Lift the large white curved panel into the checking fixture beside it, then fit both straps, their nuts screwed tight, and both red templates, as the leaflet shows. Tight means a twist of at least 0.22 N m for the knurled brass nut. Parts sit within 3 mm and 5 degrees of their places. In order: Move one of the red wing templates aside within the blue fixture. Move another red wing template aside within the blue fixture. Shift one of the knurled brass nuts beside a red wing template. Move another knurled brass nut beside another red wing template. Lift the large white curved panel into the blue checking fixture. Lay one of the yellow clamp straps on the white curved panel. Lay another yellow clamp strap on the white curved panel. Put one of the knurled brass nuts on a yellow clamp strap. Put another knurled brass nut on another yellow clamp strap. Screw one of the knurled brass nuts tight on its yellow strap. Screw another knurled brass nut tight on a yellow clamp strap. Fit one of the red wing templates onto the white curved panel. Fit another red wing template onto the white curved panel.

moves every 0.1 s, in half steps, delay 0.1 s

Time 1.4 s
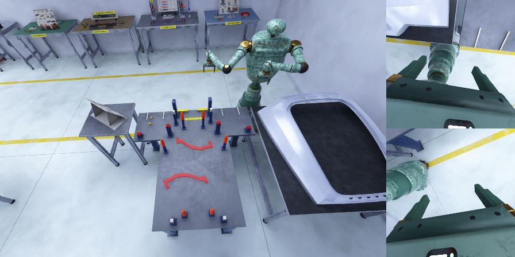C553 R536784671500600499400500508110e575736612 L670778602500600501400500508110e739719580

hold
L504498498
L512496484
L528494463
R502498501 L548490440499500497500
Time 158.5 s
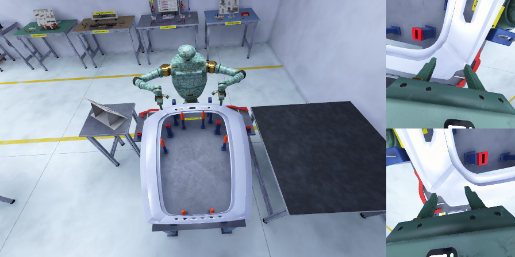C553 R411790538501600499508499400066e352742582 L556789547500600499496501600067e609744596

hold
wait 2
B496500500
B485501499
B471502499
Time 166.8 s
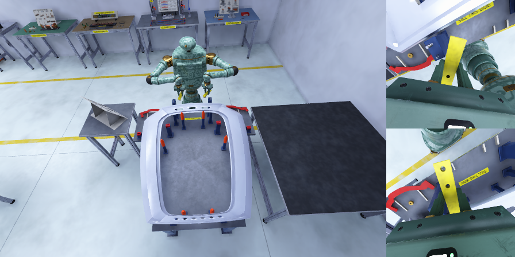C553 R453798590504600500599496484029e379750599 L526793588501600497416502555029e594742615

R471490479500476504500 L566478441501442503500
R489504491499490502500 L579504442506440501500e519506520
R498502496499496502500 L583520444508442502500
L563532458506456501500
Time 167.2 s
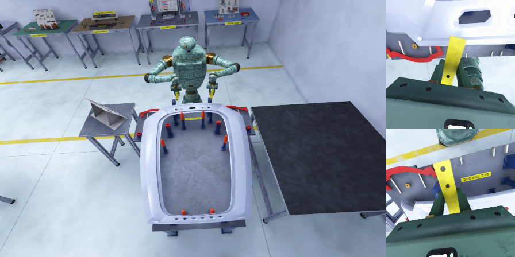C553 R446793584501600500600499505029e375748601 L539788576500600497401501517029e598739619

L536532477503476499500
L514520492501490498500
hold
L499500502
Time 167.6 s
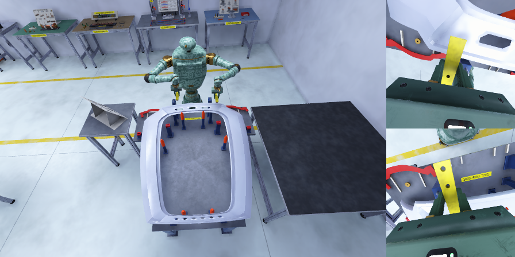C553 R446794584500600500600500506029e376748601 L549794569500600500400500495029e600742621

hold
hold
hold
hold
R490498485 L480498498
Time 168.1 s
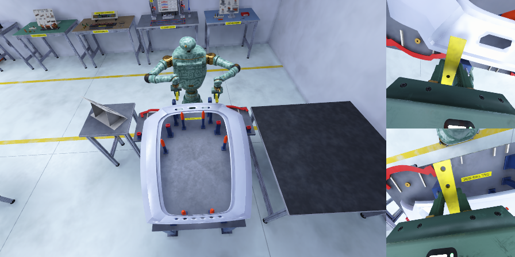C553 R446794584500600500600500506029e376748601 L548794569500600500400500495029e600742621

R479498467 L461498496497502501500
R474500457498502499500 L452496495
R474500457 L452496495
R477498459 L455498497499500502500
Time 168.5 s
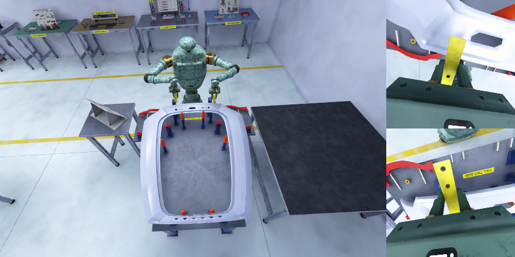C553 R442794577501600499600499505029e374749602 L541794568500600499400500495029e597742617

R476498461 L458500497
R476498461497500501500 L473506498
R476500461 L487510499
R484506475 L497512501
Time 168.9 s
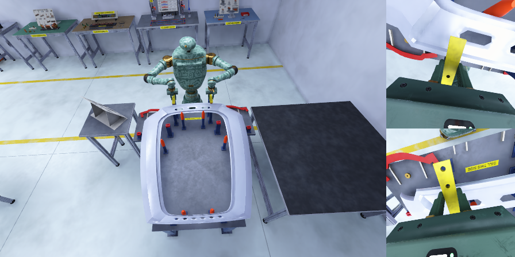C553 R437794569501600498600499505029e373750603 L534795568500600499400500495029e592741613

R494512490 L502510501
R498514499 L501510503
R501512503 L499508502
R501508503 L499504502
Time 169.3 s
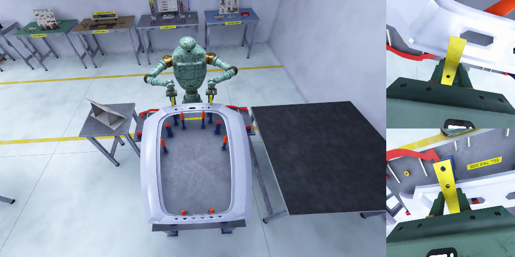C553 R436797566501600498600500505029e373751603 L534797568499600499400499495030e592743613

R499508502
R499508502
R499506502
hold
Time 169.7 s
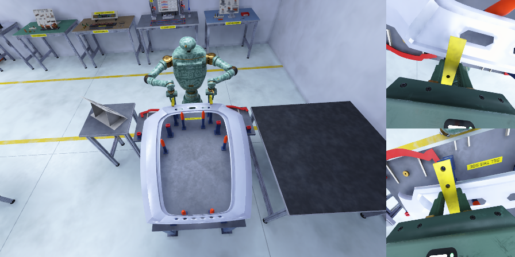C553 R436798566501600498600499505029e373753603 L534797568499600500400499496030e592743612

hold
L499502502
L497500501
hold
L498500499
L501500498
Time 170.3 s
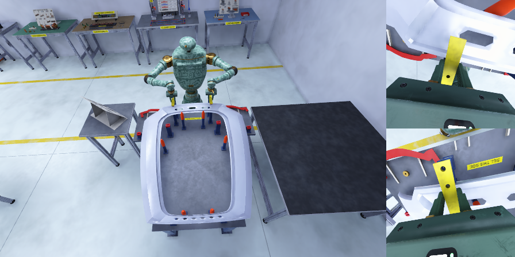C553 R436798566501600498600499505029e373753603 L533797567499600499400499495029e591743612

hold
L504500500
L503500502
L502500504
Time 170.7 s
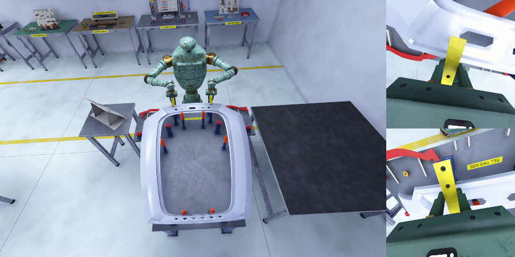C553 R436798566501600498600499505029e373753603 L534797567499600499400499495029e591743612

L501500505
hold
L500500504
L498500503
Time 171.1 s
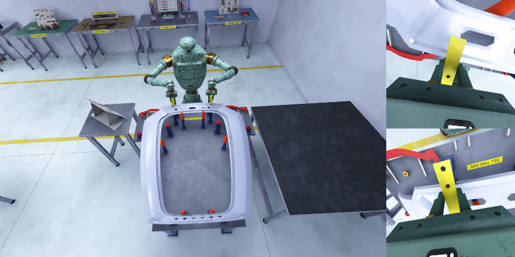C553 R436798566501600498600499505029e373753603 L534797568499600499400499495029e592743613

L495500504
hold
L496500500
hold
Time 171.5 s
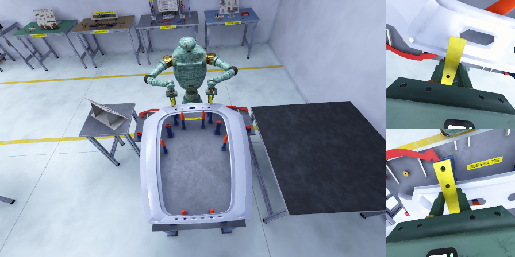C553 R436798566501600498600499505029e373753603 L534797568499600499400499496029e592743613

L497500498
L500502500
L503502499
hold
hold
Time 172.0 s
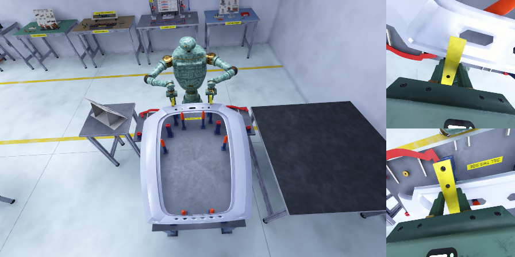C553 R436798566501600498600499505029e373753603 L533797568499600500400499495029e591743612

hold
L502490501
L502478501
L499468502
L499466502
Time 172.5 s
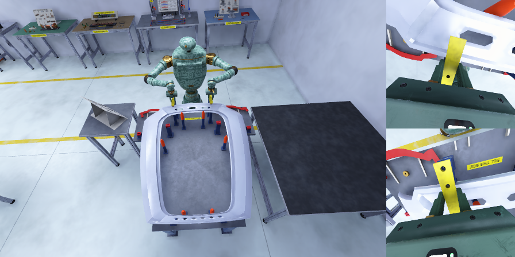C553 R436798566501600498600499505029e373753603 L534796568499600499400499495029e592742613

L499468502
L500470500
L499482502
L499492502
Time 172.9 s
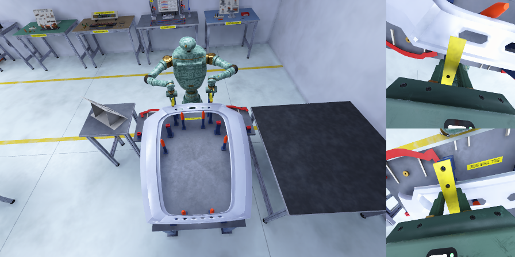C553 R436798566501600498600499505029e373753603 L534789568499600499400499495029e592738613

hold
hold
L519504504
L538510506497500501500
L547514506496500500500
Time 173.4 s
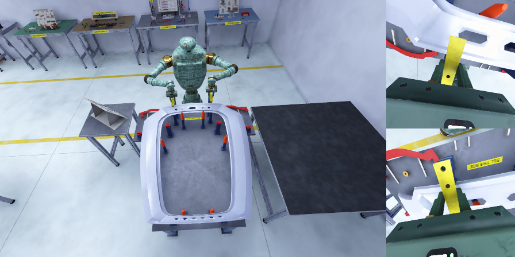C553 R436798566501600498600499505029e373753603 L535789568499600499400499495029e592738613

L546514504496500500500
L545514505496500500500
L543512506
L528508504
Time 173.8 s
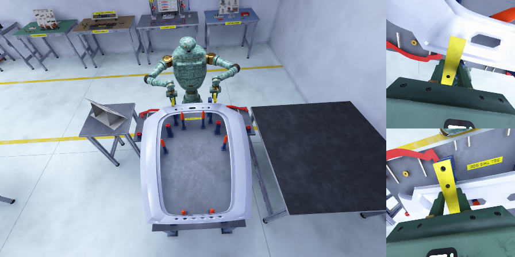C553 R436798566501600498600499505029e373753603 L545792568499600496400499496029e599741620

hold
hold
hold
hold
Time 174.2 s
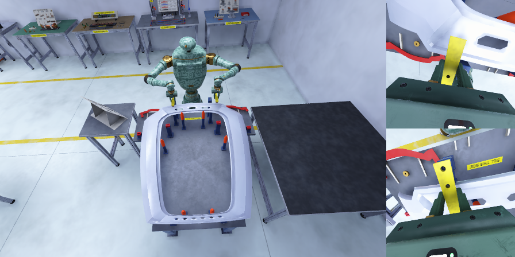C553 R436798566501600498600499505029e373753603 L548794569499600495400499496029e601742622

L480498502
L461498503
L452496503
L452496503499502502500
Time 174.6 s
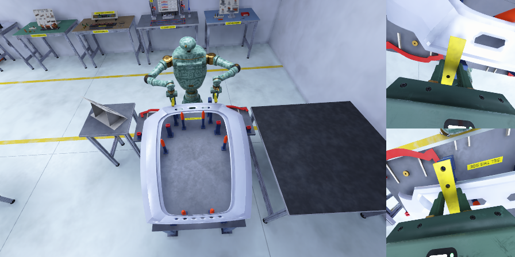C553 R436798566501600498600499505029e373753603 L544794569499600496400499495029e599741620

L454498504
L460500502
L474504501
L487510502
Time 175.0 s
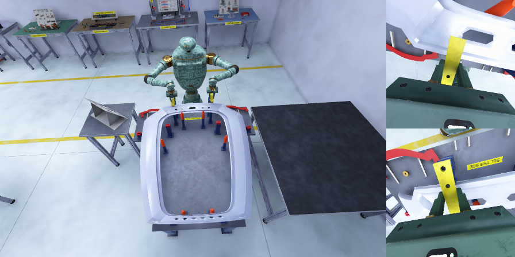C553 R436798566501600498600499505029e373753603 L535794569499600495400498496029e594741615

L496514502
L499512502
L502508501
L502506501
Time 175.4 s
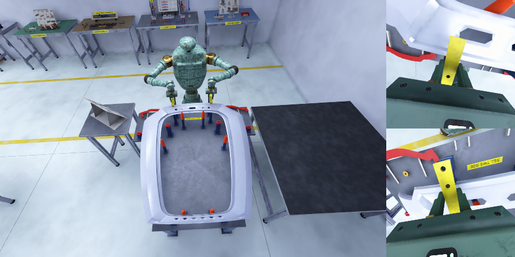C553 R436798566501600498600499505029e373753603 L534796569498600495400498496029e594742614

L499504502
hold
hold
hold
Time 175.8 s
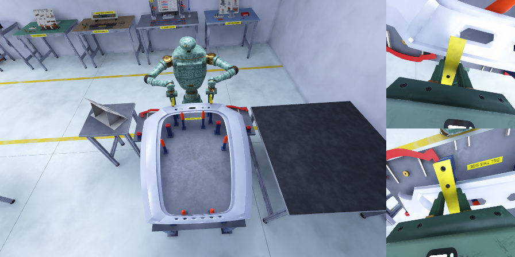C553 R436798566501600498600499505029e373753603 L534798569498600495400498496029e594743614

R499506502 L502506501
R499514502 L502514501
R499516502 L500514500
R499512502 L499510502
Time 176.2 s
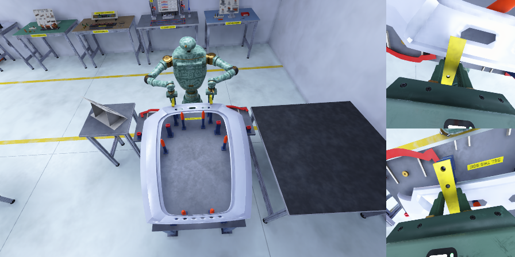C553 R436800566501600498600499505029e373754603 L534800569498600495400498496029e594744614

R499508502 L499508502498500499500
R499508502 L500508500e501516503
L500504500e498510499
R498502503
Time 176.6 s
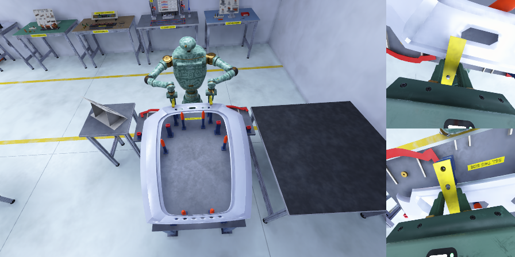C553 R436802566501600498600499505029e373755604 L534802569499600495400498496029e594746614

hold
hold
R499510502 L499506502
R499518502 L499514502
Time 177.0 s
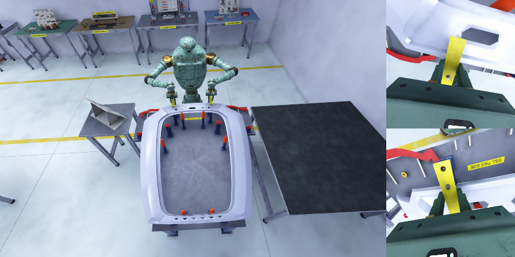C553 R436802566501600498600499505029e373755604 L534802569499600495400498496029e594746614

R498520503 L498518499
R498516503500500500520 L500516500500500500520
R498510503 L500508500
hold
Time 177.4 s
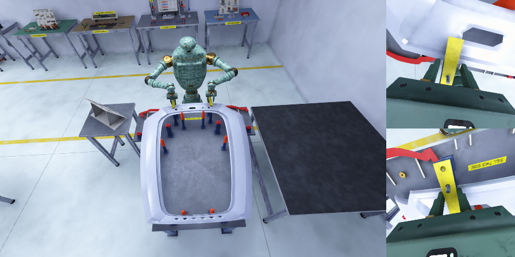C553 R436805566501600498600499505045e373758604 L534806569499600495400499496049e593748614

hold
hold
hold
hold
R502464501499500502500 L501462503
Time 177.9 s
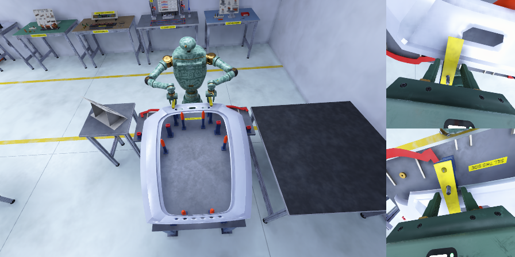C553 R436806566501600498600499505049e373758604 L534806569499600495400499496049e593748614

R497434501501502503500 L507430504500498500500
R475440504500512500500 L535432511501488498500
R447472509500526500500 L566460522502476497500
R421502513498538499500 L590486528503468495500
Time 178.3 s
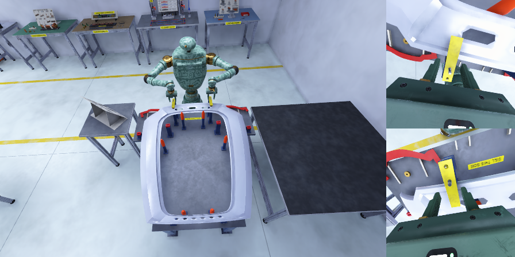C553 R434797566500600498600500501049e372752604 L537796570499600495400499493049e596742616

R406522515498546499500 L602506531503466495500
R400532517499550497500 L604530527502474497500
R402534518498552499500 L598550522501486498503
R407544518500552500500 L592564516503494499500
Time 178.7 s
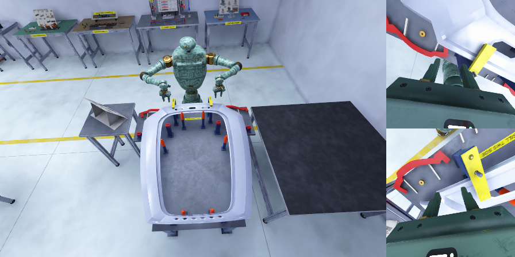C553 R416800569500600497595499470049e359751616 L557796575503600497404502472049e606741629

R415554520503550499503 L589570514503496499500
R424564523505550499500 L587574513501496498500
R430572526508550498500 L587576513501496498500
R435580525508550498500 L582580510503496499500
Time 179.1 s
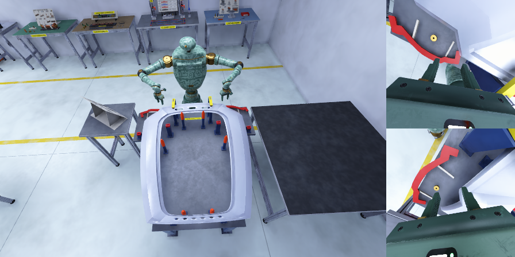C553 R398811573501600499578499437052e350753629 L576811578503600498405503468052e612747641

R439584518505550499500 L576584504502494501503
R443586507502548501500 L566590497499494502500
R445590499498546503503 L561596494498494503500
R447592492494546506500 L556600491500494504500
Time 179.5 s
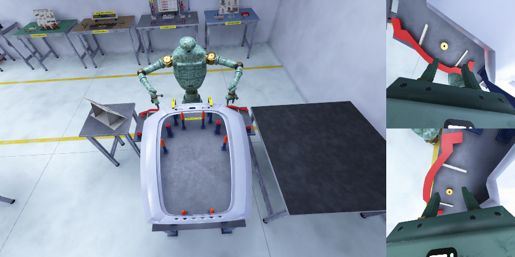C553 R385829576502600503550501413052e348756636 L592829579502600500407502464055e613752645

R453586489494544506500 L548594488
R471554490495528504500 L527558493499498502500
L509520496
R500500500
